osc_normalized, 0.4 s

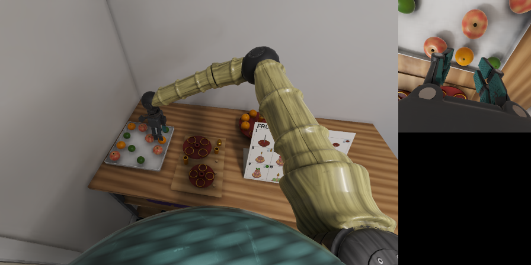R 769 64 87, 0 0 -100, 93 -37 0, 54. Base. Head -13 50. Camera 126 -17 812, 63 -14 -76, -22 -98 0

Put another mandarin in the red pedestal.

[0.002, 0.001, -0.043, 0.000, 0.000, 0.000, 0.03, 0.000, 0.000, 0.000, 0.000, 0.000]
